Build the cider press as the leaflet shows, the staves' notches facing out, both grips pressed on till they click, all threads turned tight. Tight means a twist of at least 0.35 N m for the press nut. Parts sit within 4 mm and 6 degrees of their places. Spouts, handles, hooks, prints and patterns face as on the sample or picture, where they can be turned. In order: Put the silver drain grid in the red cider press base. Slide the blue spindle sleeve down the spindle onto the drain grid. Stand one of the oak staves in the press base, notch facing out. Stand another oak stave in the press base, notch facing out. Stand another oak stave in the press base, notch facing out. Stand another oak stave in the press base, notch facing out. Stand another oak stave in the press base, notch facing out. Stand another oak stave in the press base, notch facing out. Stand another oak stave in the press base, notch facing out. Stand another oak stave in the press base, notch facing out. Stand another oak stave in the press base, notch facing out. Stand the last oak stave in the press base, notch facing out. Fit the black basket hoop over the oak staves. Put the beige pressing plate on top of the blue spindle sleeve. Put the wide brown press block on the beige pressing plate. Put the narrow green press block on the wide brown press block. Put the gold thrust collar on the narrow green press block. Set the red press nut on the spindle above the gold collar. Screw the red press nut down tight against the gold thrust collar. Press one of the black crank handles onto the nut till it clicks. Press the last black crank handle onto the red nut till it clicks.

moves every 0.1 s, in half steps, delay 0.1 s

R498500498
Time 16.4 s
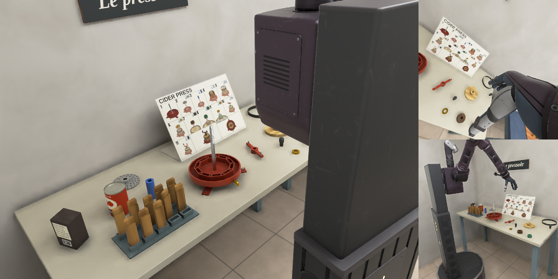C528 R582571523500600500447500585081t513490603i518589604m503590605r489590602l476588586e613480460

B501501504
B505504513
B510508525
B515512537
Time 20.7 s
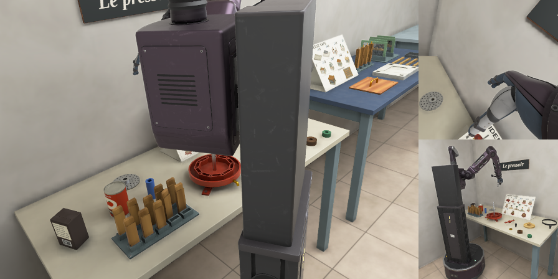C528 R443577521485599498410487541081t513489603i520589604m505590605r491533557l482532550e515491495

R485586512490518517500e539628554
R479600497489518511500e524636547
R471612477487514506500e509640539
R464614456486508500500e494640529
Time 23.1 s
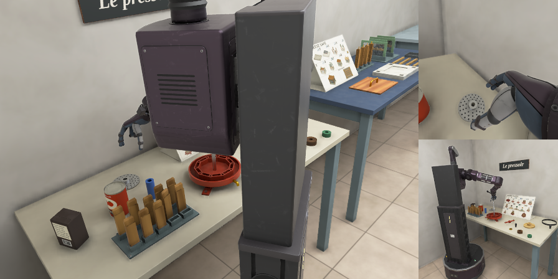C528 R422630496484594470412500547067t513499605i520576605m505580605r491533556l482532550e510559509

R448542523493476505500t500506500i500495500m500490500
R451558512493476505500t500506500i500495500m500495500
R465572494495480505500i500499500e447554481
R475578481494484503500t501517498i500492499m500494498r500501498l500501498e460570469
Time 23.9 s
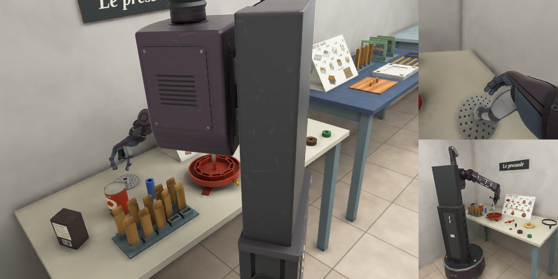C528 R410652496490590458403500524030t513521603i519562605m505564604r491534554l482533549e493576502

Ri501506500m500505501
hold
hold
R502504498
R502514498
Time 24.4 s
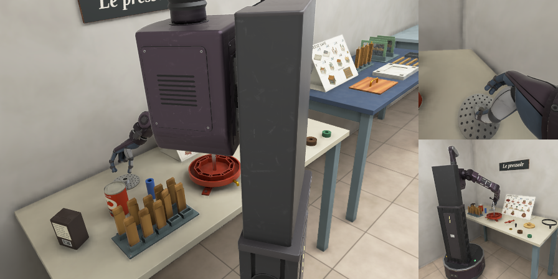C528 R410653496489590459403500524045t512511605i520568605m505568605r491534556l482533550e492578501

R504524499
R504528499
R504530499
R502528500t500506499i500495500m500495500
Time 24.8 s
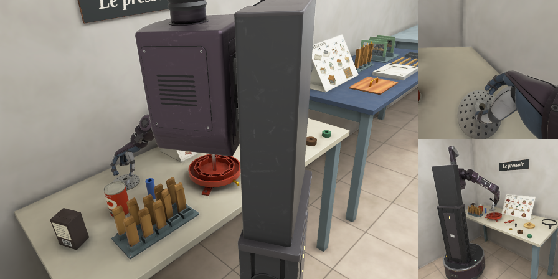C528 R411658496489590458403500524046t512510605i520568605m505568605r491534556l482533550e492581499

R500522498
R500516498i500495500m500495500
Rt500504500i500496500m500495500
Ri500496500m500495500
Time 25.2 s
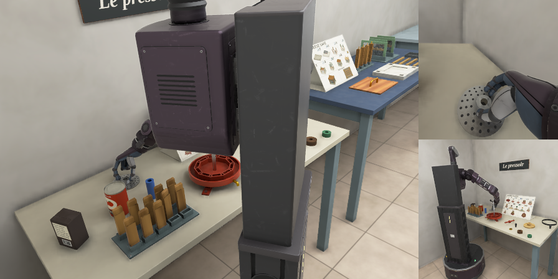C528 R411662496489590458403500524036t512516604i520564605m505564605r491534556l482533550e491585496

Rt500503500i500496500
Rt500498500i500496500m500495500
Rt500498500i500496500m500495500
Ri500496500
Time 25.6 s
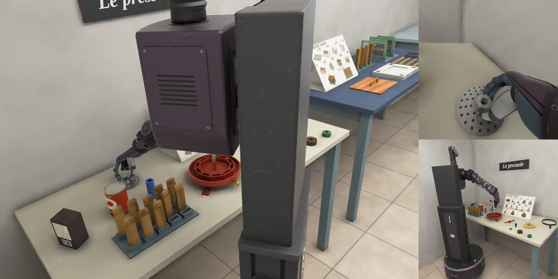C528 R411662496489590459403499524030t512516604i520558605m506559605r491534556l482533550e491585496

Ri500496500m500495500
Ri500496500m499495500
Ri500496500m499495500
Ri500496500m499494500
Ri500495500
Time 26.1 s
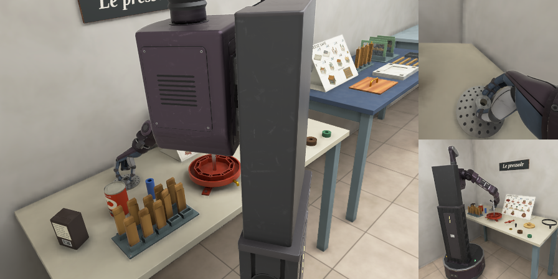C528 R411662496489590459403499524028t512514604i520554605m506556605r491534556l482533550e490585496

R504500498i500501500m500494500
R508494499m500494499
R523482503500498498500m500493499
R540468513t501507499i499496499m500496498
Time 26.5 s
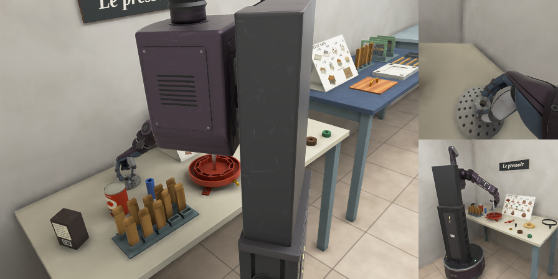C528 R411662496489590459403499524027t512513604i520553605m506552606r491534556l482533550e491585496

R565456520500496500500t501515498i499492498m499494497r500500498l500500498
R584450526500496500500t502522495i498488497m499492496
R597446532500496500500t502521494i498489497m499491496r500500497
R601448534500496500500t499499502i501500502m500499502r500500501l500500501
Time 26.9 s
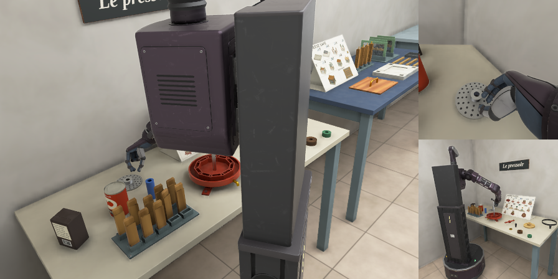C528 R423655500490591459402500522007t513527603i519546604m505545603r492534554l482533549e503577502

R601446534500494500500t499494504i501502503m501501504l500500502
R597442530500492500500t499495504i501500502m501501503e563418516
R577446522t500502501i500497500e542424515
R550458514498496500500t500506500e525446509
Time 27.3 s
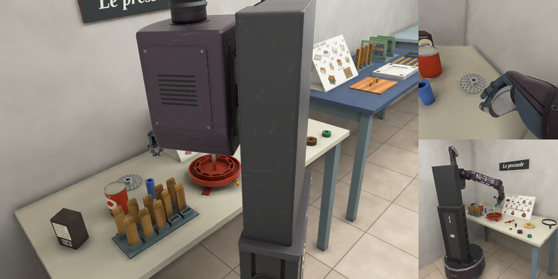C528 R443644507492591459402500519004t513528604i520545606m505543606r492534555l482533550e518563506

R529470506498496498500t500507500e515468504
R521476503500496498500t500506500e510474503
R519476504500496500500t500504498i500498499m500498499e505468505
R521476503t501512495i499494498m499494497r500500498l500500499e503466506
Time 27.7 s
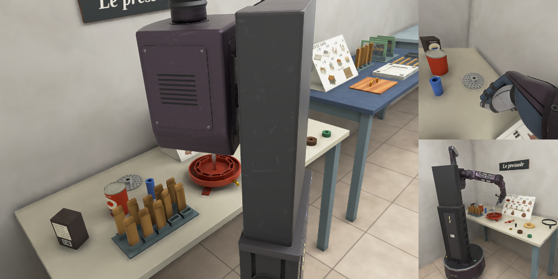C528 R451637510493591458401500516000t513533605i520542605m506542605r492534555l482533550e522553507

R523474505500498500500t501513495i498493498l501500498e501462508
R518476500498496500500t500504499i499498499m500498499r500500497e505470505
R511478495498494500500i499498499l501500498e521498493
R516474500r500500498l500500498e542514483
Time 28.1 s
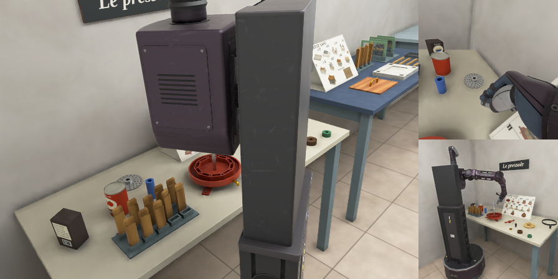C528 R455632511494590458401500514000t513536604i520541605m505541605r492534553l482533548e523546508

R523470505502498500500r500500498l500500498
R523470507502498500500r500501498l500501499
R519470504500496500500m499498499
R516472502500496500500e532510482
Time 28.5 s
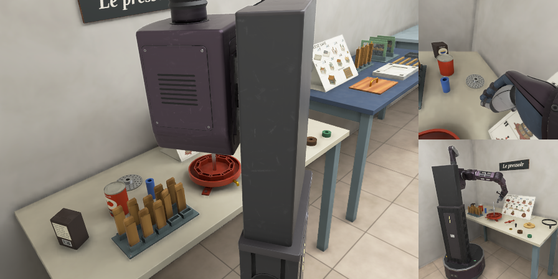C528 R459627512495590458401500511000t513535604i520542605m506541605r492534551l482533546e531548505

R516472502500496500500e530512482
R531452504500494500500e545520470
R549426508500490500500e559526456
R566412508500488500500e562536448
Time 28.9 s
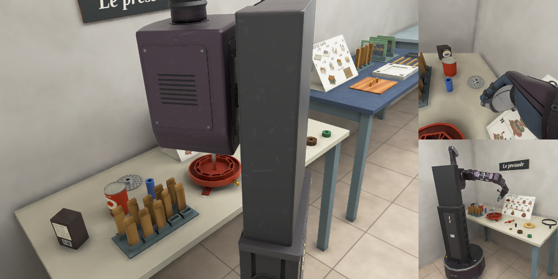C528 R463620513496590457400500508000t513535604i520542605m505541605r492535551l482534546e538550501

R569416501500488500500e550542449
R566438483500488498500e544548446
R564466462e543544440
R563498442498494500500
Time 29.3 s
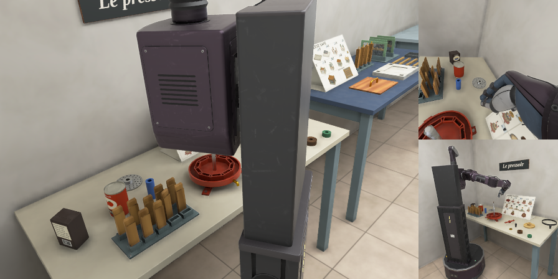C528 R477604513500591458400500500000t513535604i520542605m505541605r492535551l482534546e549558490

R559522426
R549532429
R537530443
R520522465
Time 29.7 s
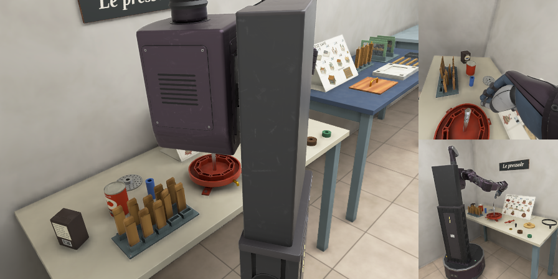C528 R490607501500591458400500498000t513535604i520542605m505541605r492535551l482534546e559564475

R508514483
hold
hold
hold
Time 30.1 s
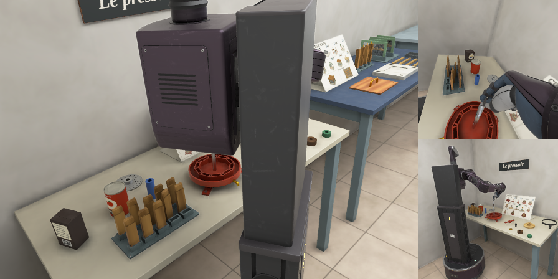C528 R493610496501590457400500498000t513535604i520542605m505541605r492535551l482534546e562565470

hold
hold
R496500499
hold
R496500501
R496500501
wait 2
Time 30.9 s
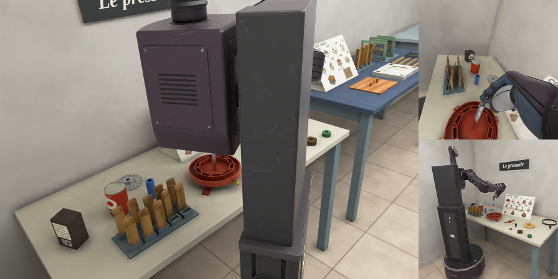C528 R493610496501590457400500498000t513535604i520542605m505541605r492535551l482534546e561565471

Ri500499500
Rt500496501i501508502m500495496
Rt499481503i501522504m499490483r500500501
Rt499468502i495539500m499491469r500499502l500500501
Rt499468500i495537498m500498464r500498503
Rt500470496i493526495m501504477r500499503l500500501
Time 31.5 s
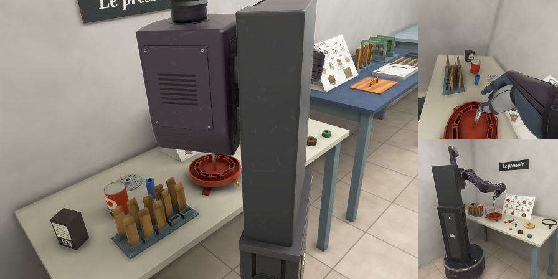C528 R493610496501590457400500498015t512519607i520562609m504531588r492534551l482534546e561565471

Rt501482496i496515496l500500501
Ri497508497m501502497l500500501
Rm501502497r500500501l500500501
Ri499502499m500501498l500500501
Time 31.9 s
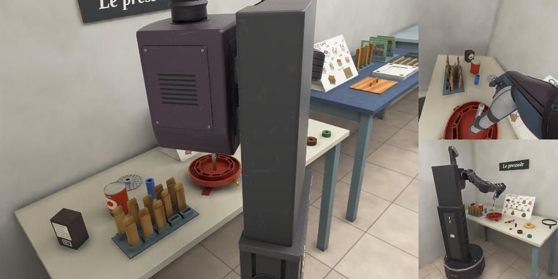C528 R493610496501590457400500498058t513491604i514587605m505535565r492533554l482534548e561565471

Rt500499500
Rl501499502
hold
Rl500499501
R496498501t500508501i500491500
R489498509496500501500t500512501i500487500
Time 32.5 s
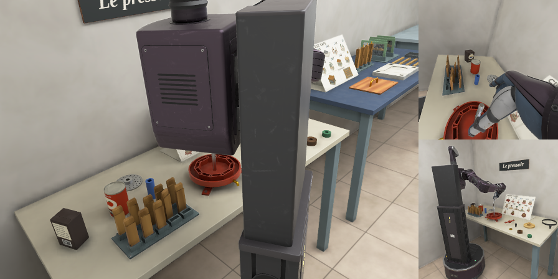C528 R493610496501590457400500498060t513489603i513586605m505536563r492533555l482533550e561565471

R481498525490502501500t500515501i500488500
R467500544482502502500t500512500i500490500
R454498564474502503500t500506500e442496582
R441498578468502504500t500506500e422478603
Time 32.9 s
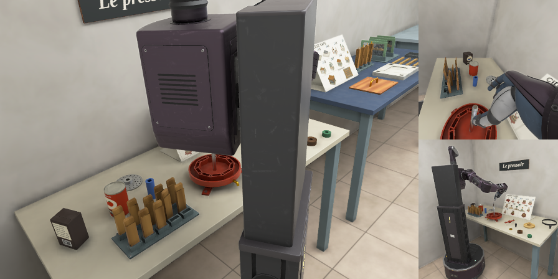C528 R489610501499587451400499499038t513504605i513573605m505536563r492533555l482533550e557566477

R432498581466502504500t500505500i500496500r500501500e406472605
R426502568470504504500t500499500i500499500e404490583
R423504544478508503500t500503500i500495500
R417510511488510502500t500501500i500501500
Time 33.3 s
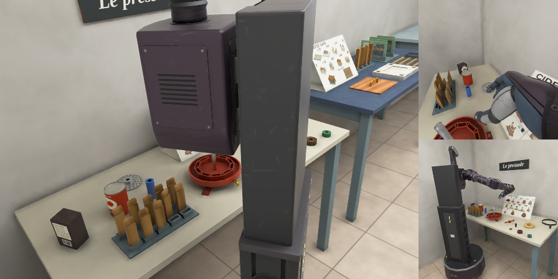C528 R476610515497574433400496500030t513510605i513567605m505536563r492534555l482533550e540562496

R409518483494512501500
R405524464498512500500
R406530456502512500500
R407540453508512499500
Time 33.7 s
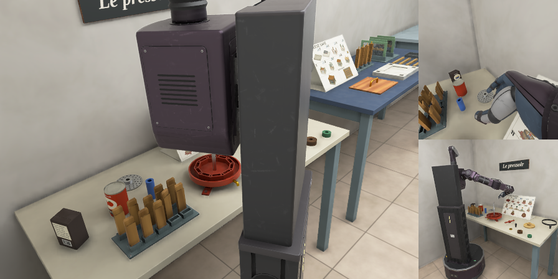C528 R459612514491569428400496508029t513511605i513567605m505536563r492534555l482533550e530565500

R414552455512512498500
R418564458516510496500
R421572462520510495500e457538495
R423576463524508495500
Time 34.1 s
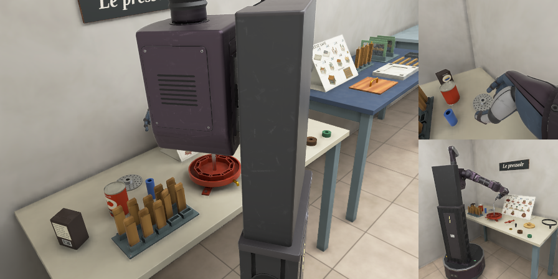C528 R442623506488574434401497515029t513511605i513568605m505536563r492534555l482533550e523572500

R425578465523508493500
R425580463523508493500
R427578465523508493500
R431574466521506493500
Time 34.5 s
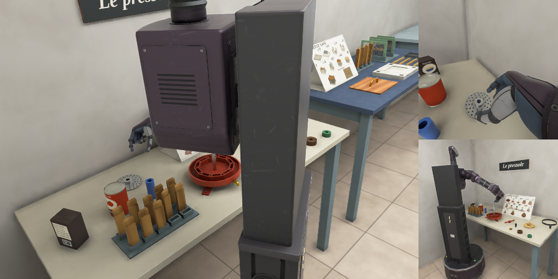C528 R427639500488583446402499520029t513511605i513568605m505536563r492534555l482533550e512580498

R440566471517506494500
R457552477514504496500
R472536485510504499500
R487520494506502499500
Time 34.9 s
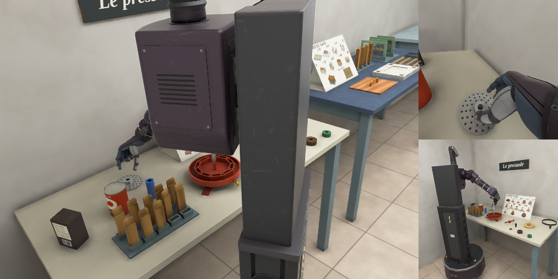C528 R415652495490590457403501523029t513511605i513568605m505536563r492534555l482533550e501588493

R498510496
hold
hold
hold
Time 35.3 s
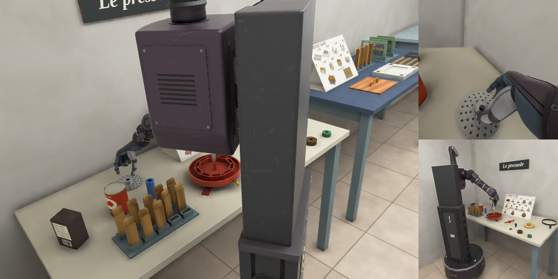C528 R413655494490591459403500524029t513511605i513568605m505536563r492534555l482533550e499590492

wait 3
R502498498
hold
hold
R502510500
R502520500
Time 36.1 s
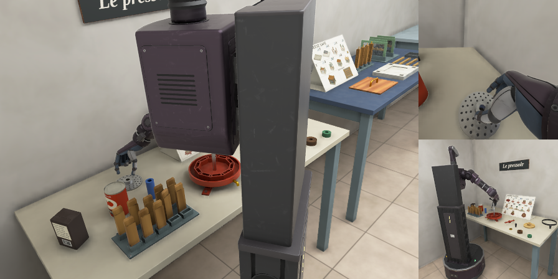C528 R414655494490591459403500524029t513511605i513568605m505536563r492534555l482533550e500590492

R502530500
R500534500t500505500i500495500
R500530498
R500522498t500505500i500495500
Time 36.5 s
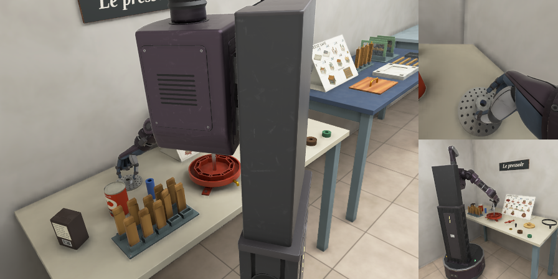C528 R414661495490591459403500524028t513511605i513567605m505536563r492534555l482533550e498593490

R500512498t500504500i500495500
Rt500504500i500495500
Ri500494500
Rt499505500i500494500
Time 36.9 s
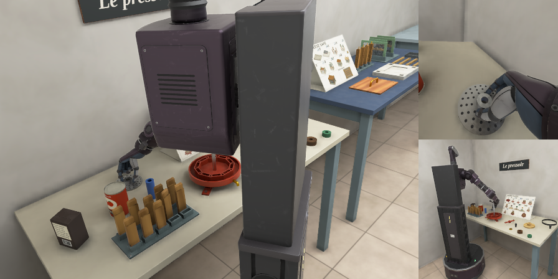C528 R414663495490591459403500524021t514515605i513561606m505536563r492534555l482533550e496594488

Rt499505500i500494500
Rt499505500i500493500
Rt499500500i500493500
Rt499505499i500494498
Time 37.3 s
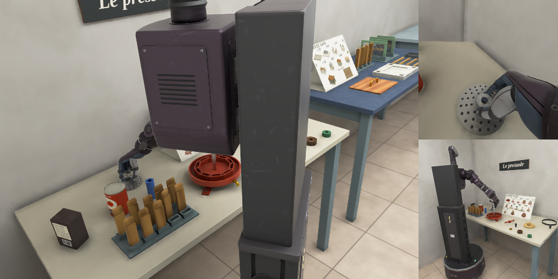C528 R414663495490591459403500524016t514518605i513557606m505536563r492534555l482533550e496594488

Rt500510497i501489496m500500498r500500499l501500498
Rt501517496i502486495m500500497r500500497
Rt500516496
R502502498m500500497l501500498
R502498498t500514497i502486496m500500497r500500498
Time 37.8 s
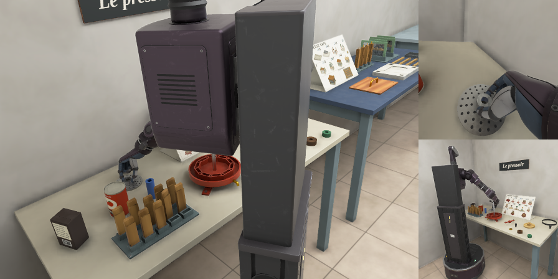C528 R414663495490591459403500524015t514519604i513555605m505536560r492534553l482533548e496594488

R502492498
R500484498t500512497i501488496m500500497r500500498l500500498
R500470498t501511498i501489497r500500498
R500460498t501512497i501488496m500500497r500500498l500500498
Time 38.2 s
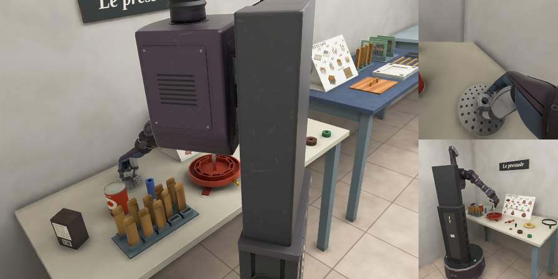C528 R414662495490591459403500524015t513519604i513555605m505537556r492534551l483533546e497593489

R500456498t501514497i502487496r500500498l500500498
R500464498t502515497i503486496m500500498l500501498
R502476498i502486496m500501498r499501498
R502488498
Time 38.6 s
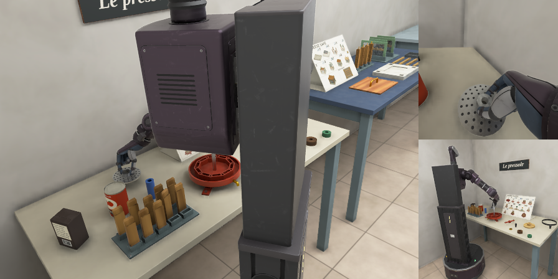C528 R414654495490591459403500524015t513519605i513555605m505537554r492534548l482533544e500590492

Rl500501499
hold
hold
R500494498r500501500
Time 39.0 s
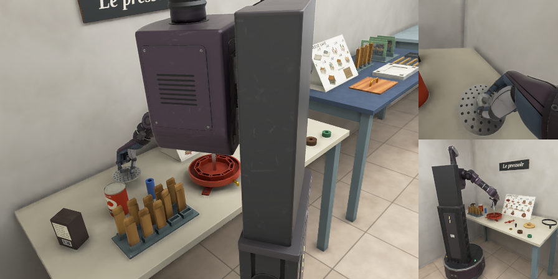C528 R414654495490591459403500524015t513519605i512556605m505538552r491535547l482535543e501589493

R500486498e499486504
R500474498e498472502
R500460498e498460500
R500450498e500454502
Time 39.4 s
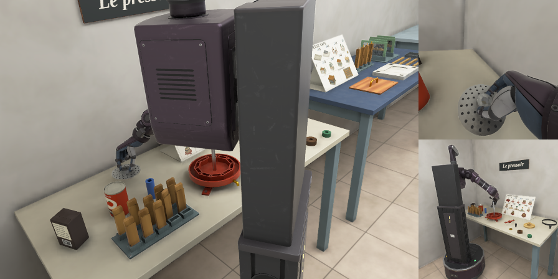C528 R414650495490591459403500524015t513519605i512556605m505538552r491535547l482535543e501586493

R500442498e503450506
R500446498e502452504
R500448498e502454502
R500454498e500456500
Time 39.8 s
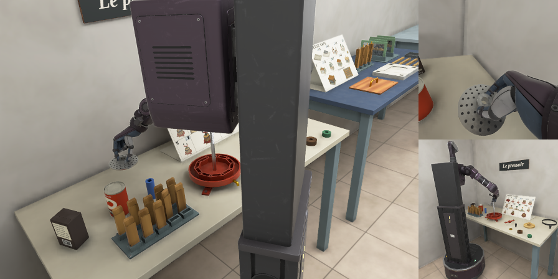C528 R414640495490591459403500524015t513519605i512556605m505538552r491535547l482535543e501577494

R502454498e500456500
R502454498e500456500
R500452498e500454500
R500454498e500454500
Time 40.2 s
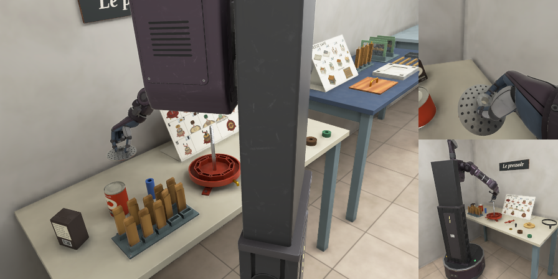C528 R414631495490591459403500524015t513519605i512556605m505538552r491535547l482535543e501568494

R500452498e500454500
R500452498e500454500
R500452498e500454500
R502454498e500454500
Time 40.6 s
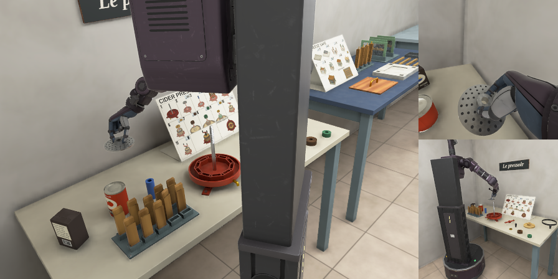C528 R414622495490591459403500524015t513519605i512556605m505538552r491535547l482535543e501559494

R500454498e500454500
R500460498e498458498
R500472498e495470495
hold
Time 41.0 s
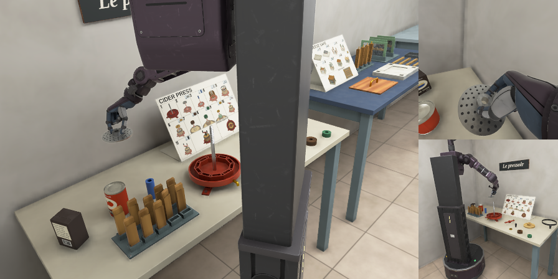C528 R414614495490591459403500524015t513519605i512556605m505538552r491535547l482535543e501550494

hold
hold
hold
hold
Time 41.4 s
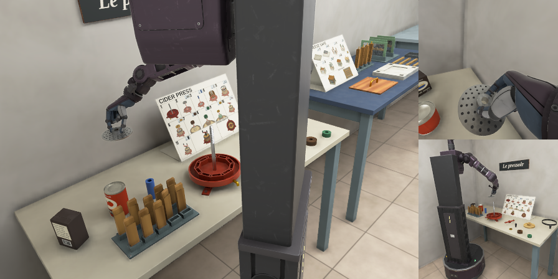C528 R414613495490591459403500524015t513519605i512556605m505538552r491535547l482535543e500548493

R512494498
R526492499
R550488500500502500500
R575484501
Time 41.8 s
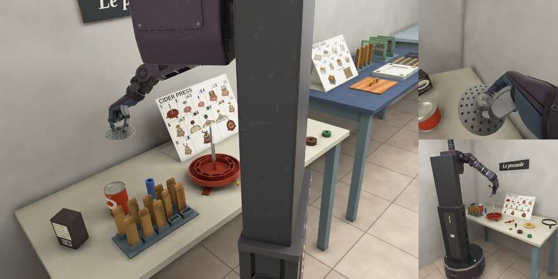C528 R417612495490591459403500524015t513519605i512556605m505538552r491535547l482535543e503547494

R595482500500504500500
R607482501
R613482500500504500500
R613484500498506500500
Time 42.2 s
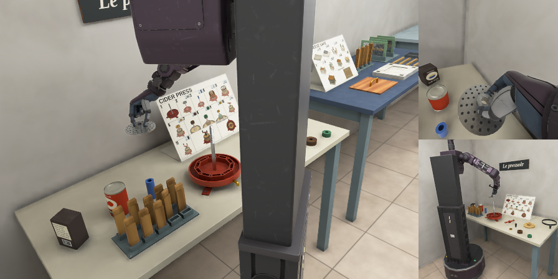C528 R437609496489591460403500526015t513519605i512556605m505538552r491535547l482535543e518539497

R613488498498508500500
R612492496500510498500
R614494496500510498500
R616494495500510498500
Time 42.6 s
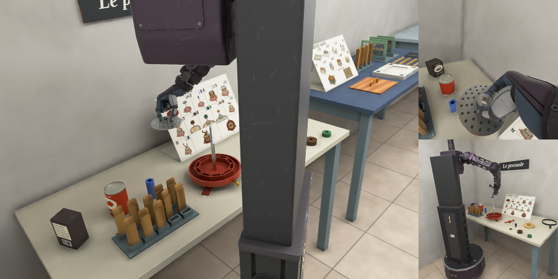C528 R459607496486591460405500532015t513519605i512556605m505538552r491535547l482535543e534526497

R619494497500512500500
R617494497500512500500e586500413
R602500497500514500500
R584508497500514498500
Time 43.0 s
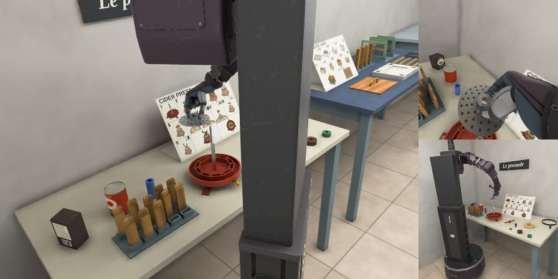C528 R482606496483591461408500539015t513519605i512556605m505538552r491535547l482535543e553524482

R558516497500514498500e530526434
R534520498500512500500e516530450
R514516498500508500500e505522473
R502508500
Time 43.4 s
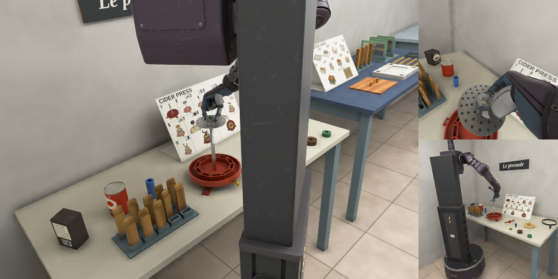C528 R493610496479591463412500548015t513519605i512556605m505538552r491535547l482535543e561528469

R498504498
R496500499
hold
hold
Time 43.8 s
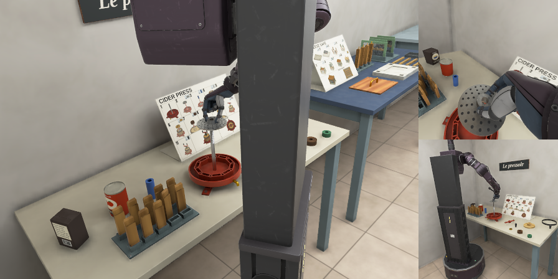C528 R493611496479591463412500548015t513519605i512556605m505538552r491535547l482535543e561529468

hold
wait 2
R496498501
hold
R496498499
